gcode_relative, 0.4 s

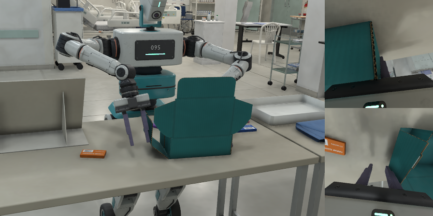R 628 -236 68, 40 10 -91, 16 97 17, 49. L 680 108 31, 78 -11 -61, 15 99 1, 9. Base. Camera 1892 -665 607, -89 36 -29, 37 93 3

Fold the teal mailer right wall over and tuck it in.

T1 G91 G1 X3.6 Y26.9 Z22.1 A5.7 B-0.8 C0.1 S50.3
T2 G91 G1 X0.0 Y0.0 Z0.0 A0.0 B0.0 C0.0 S7.4
